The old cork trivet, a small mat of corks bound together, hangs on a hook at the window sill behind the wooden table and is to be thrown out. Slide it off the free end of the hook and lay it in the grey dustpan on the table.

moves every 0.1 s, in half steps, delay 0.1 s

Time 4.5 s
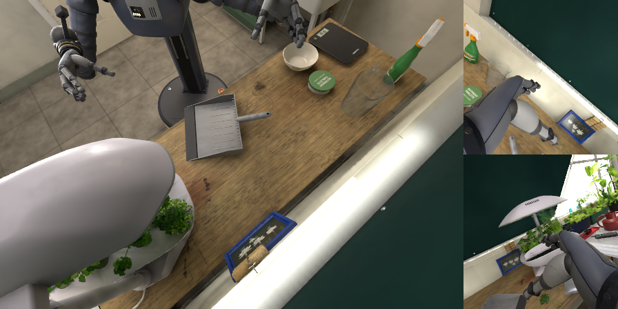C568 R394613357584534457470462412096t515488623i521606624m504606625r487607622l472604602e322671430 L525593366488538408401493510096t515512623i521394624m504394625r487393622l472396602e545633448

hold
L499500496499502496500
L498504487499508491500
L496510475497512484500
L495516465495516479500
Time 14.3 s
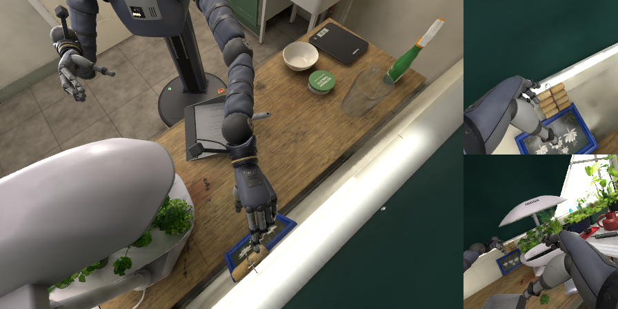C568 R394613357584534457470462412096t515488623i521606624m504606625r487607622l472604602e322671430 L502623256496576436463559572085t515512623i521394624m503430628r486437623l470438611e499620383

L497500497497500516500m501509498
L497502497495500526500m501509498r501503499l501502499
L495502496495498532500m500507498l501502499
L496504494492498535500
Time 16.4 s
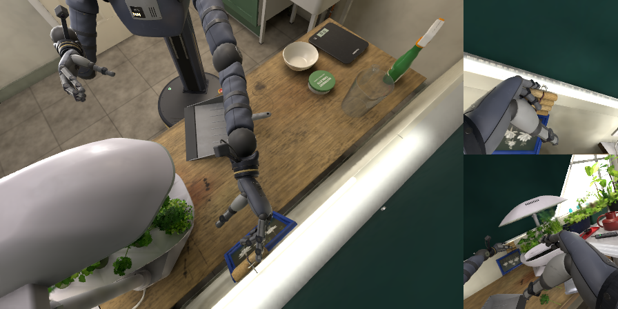C568 R394613357584534457470462412096t515488623i521606624m504606625r487607622l472604602e322671430 L497624249456541421422526557077t515512623i521394624m504446625r488445621l472443609e490621380

L496500492
L495498496
L494498498
L495498502
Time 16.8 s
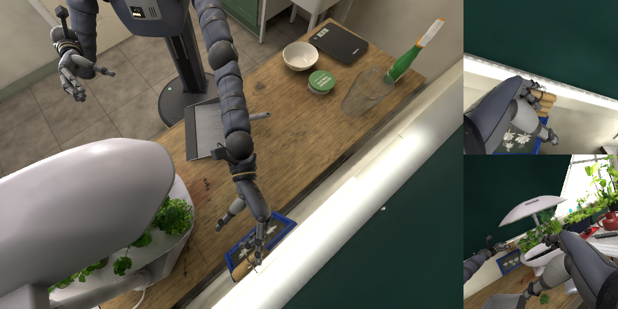C568 R394613357584534457470462412096t515488623i521606624m504606625r487607622l472604602e322671430 L497624248457541419421526555077t515512623i521394624m504446625r488445621l472443609e487618379

L494498504500502500500
L496500505502504501500
L495498507502506501500
L495498507502506501500
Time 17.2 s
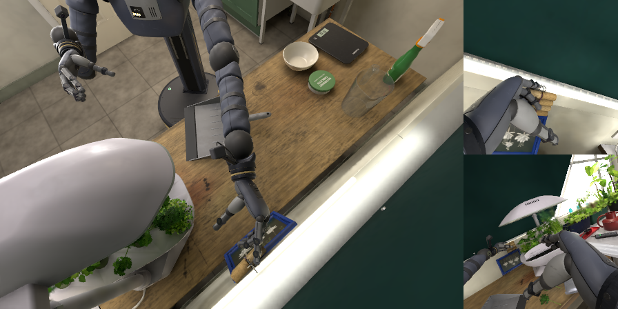C568 R394613357584534457470462412096t515488623i521606624m504606625r487607622l472604602e322671430 L496624248456541420422526557078t515512623i521393624m504446625r488445621l472443609e488620380

L498500506
hold
hold
hold
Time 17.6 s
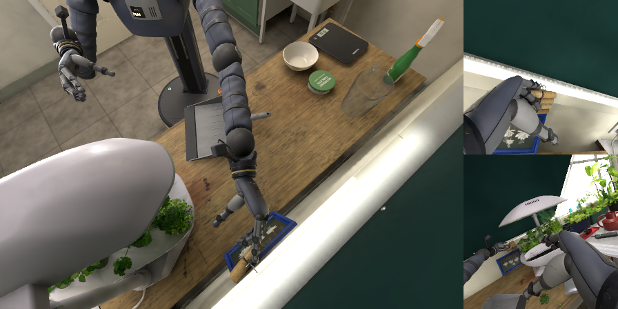C568 R394613357584534457470462412096t515488623i521606624m504606625r487607622l472604602e322671430 L495624250454542422423525559078t515512623i521393624m504446625r488445621l472443609e490622380

hold
hold
L499500502502502501500
L498498506504506501500
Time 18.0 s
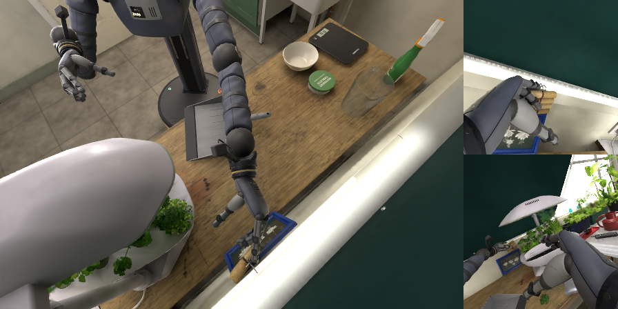C568 R394613357584534457470462412096t515488623i521606624m504606625r487607622l472604602e322671430 L495624250454542422423525559078t515512623i521393624m504446625r488445621l472443609e490622380

L497498508504506501500
L497498508502506501500
Le514498503
hold
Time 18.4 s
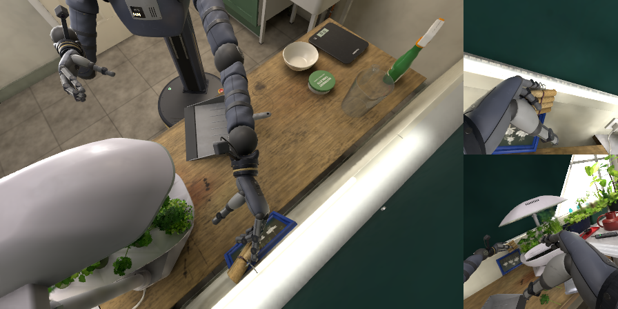C568 R395613357584534457470462412096t515488623i521606624m504606625r487607622l472604602e322671430 L495624251451543424425523562078t515512623i521392623m504446625r488445621l472443609e492623381

hold
hold
hold
L501500498
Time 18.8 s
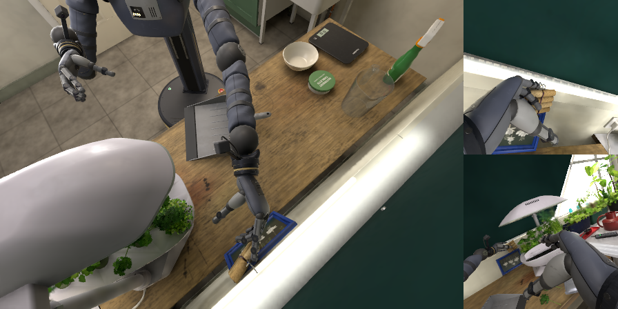C568 R394613357584534457470462412096t515488623i521606624m504606625r487607622l472604602e322671430 L495624251450543425425523562078t515512623i521392623m504446625r488445621l472443609e493622381

L503500497
L504500495
L504500495
L503500492
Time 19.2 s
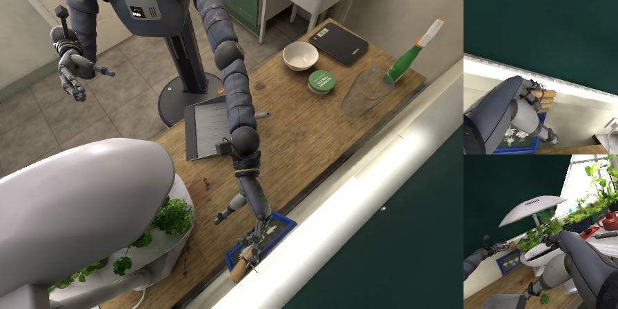C568 R394613357584534457470462412096t515488623i521606624m504606625r487607622l472604602e322671430 L496624250450543425426523563078t515512623i521393624m504446625r488445621l472443609e492620381

L501500492500498500500
hold
L498500499
L500500500
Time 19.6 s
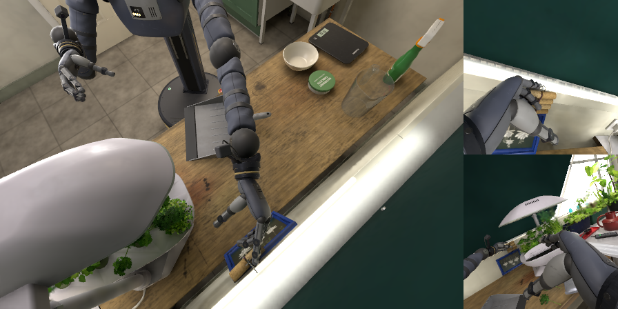C568 R394613357584534457470462412096t515488623i521606624m504606625r487607622l472604602e322671430 L496624249451543424425523562078t515512623i521394624m504446625r488445621l472443609e489616379

hold
hold
L499500504500502500500
L498498506
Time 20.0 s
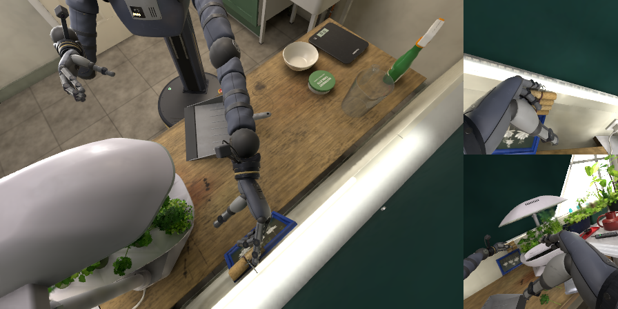C568 R394613357584534457470462412096t515488623i521606624m504606625r487607622l472604602e322671430 L496624249451543424425523562078t515512623i521394624m504446625r488445621l472443609e489616379

L497500508
L494500506
hold
hold
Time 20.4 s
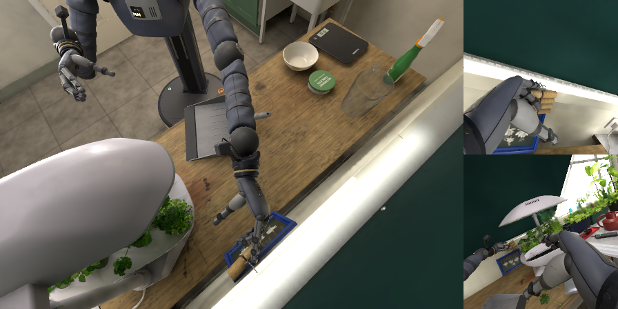C568 R395613357584534457470462412096t515488623i521606624m504606625r487607622l472604602e322671430 L495624250450543425425523562078t515512623i521393624m504446625r488445621l472443609e492620380

hold
hold
hold
hold
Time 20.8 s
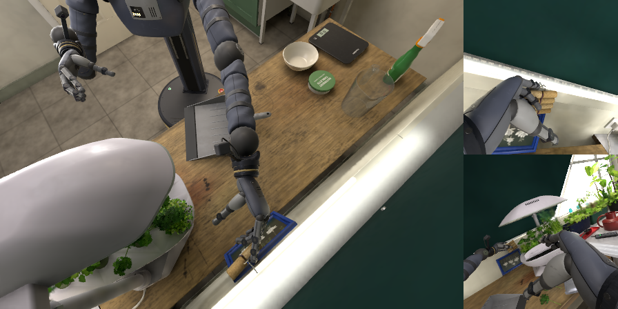C568 R394613357584534457470462412096t515488623i521606624m504606625r487607622l472604602e322671430 L495624250450543425425523562078t515512623i521393624m504446625r488445621l472443609e492620381

hold
hold
hold
L499498502
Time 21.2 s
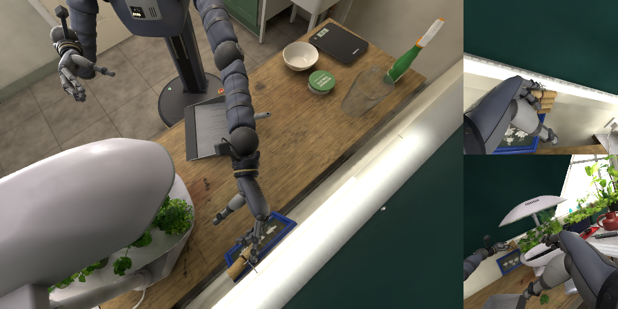C568 R394613357584534457470462412096t515488623i521606624m504606625r487607622l472604602e322671430 L495624250450543425425523562078t515512623i521393624m504446625r488445621l472443609e492620381

hold
hold
L502500501
L506500500
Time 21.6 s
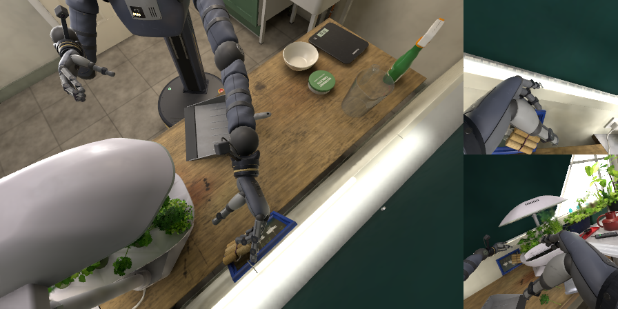C568 R394613357584534457470462412096t515488623i521606624m504606625r487607622l472604602e322671430 L495624250450543425425523563077t515512623i521394624m504446625r488445621l472443609e492621381

L510500501501500503500
L516496510500500506500
L526492517500498513500
L534494525499500521500
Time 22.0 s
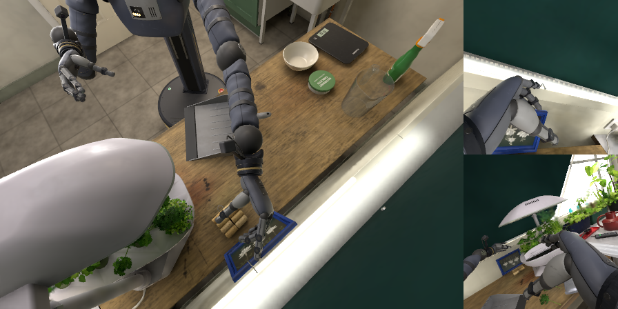C568 R394613356584534457470462412096t515488623i521606624m504606625r487607622l472604602e322671430 L498623252449541425425520562077t515512623i521394624m504446625r488445621l472443609e493621381

L536494530498502529500
L534504529497504533500
L531510526499506534500
L525516519498508535500
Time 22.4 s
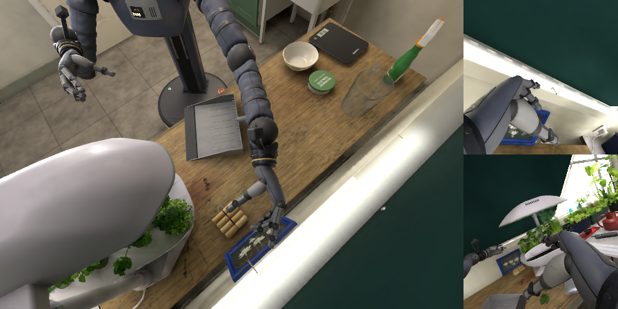C568 R394613357584534457470462412096t515488623i521606624m504606625r487607622l472604602e322671430 L505623257440528425423504563077t515512623i521394624m504446625r488445621l472443609e501628386

L518518515496508535500
L508514507499504521500
L501504503500502506500
hold
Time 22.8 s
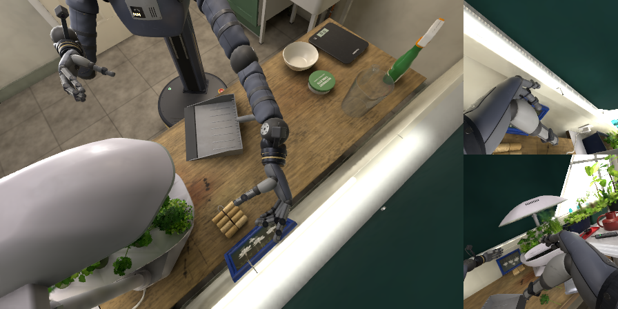C568 R395613356584534457470462412096t515488623i521606624m504606625r487607622l472604602e322671430 L508625260433515428426490567077t515512623i521394624m504446625r488445621l472443609e504631388

hold
L500500500t502490501m500494500r500494500l501494500
Li501503501m501494500r501494499l499489502
Lt502488501i501506502m501494500r501494499l499489501
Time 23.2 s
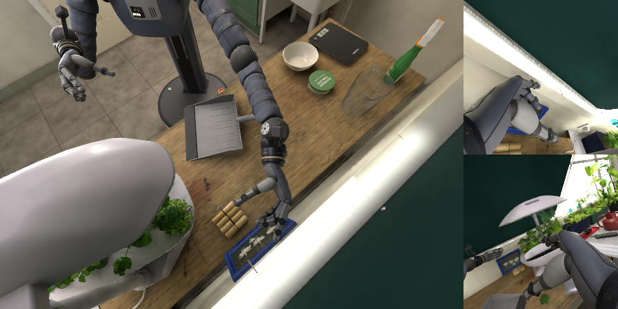C568 R394613357584534457470462412096t515488623i521606624m504606625r487607622l472604602e322671430 L508625260432515428426490567073t516506624i521394624m504443625r488442621l473440610e504631388

Lt501490500i500506501m500494499r500493500l500489501
Lt501492500i500505501m500494499r500491501l501490500
Li500505501m500493500r500491501l502491499
Li500507501m500491501r500491501l501493499
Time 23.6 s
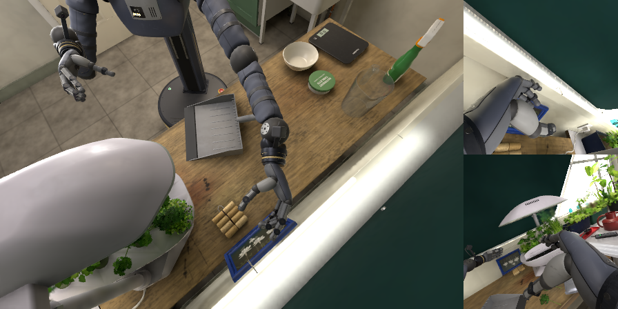C568 R394613357584534457470462412096t515488623i521606624m504606625r487607622l472604602e322671430 L508625260432515428426490567061t518494624i522402626m504435624r488432621l473425611e504631388

Lm500491501r499491500l500494499
Li500504500m500491500r499491500l499495499
Li500504500m500492500
Li500504500
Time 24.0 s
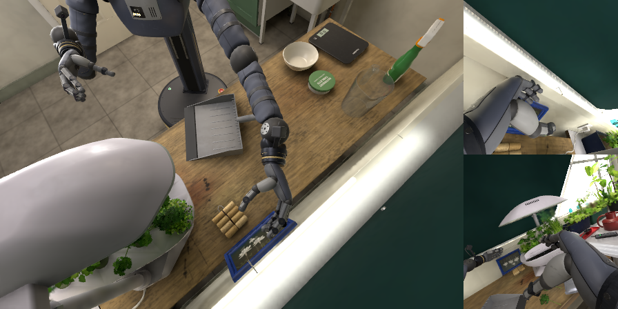C568 R394613357584534457470462412096t515488623i521606624m504606625r487607622l472604602e322671430 L508625260432515428426490567062t518493624i522409627m504424625r488421622l473418609e504631388

Li500504499
Lt497504500i500498498m500489500r500489500l500493500
L498502506503500497500t497512500i500488499m500481500r500484500l500484496
L492504512508502490500t498513500i499485499m500480500r500480500l500484494
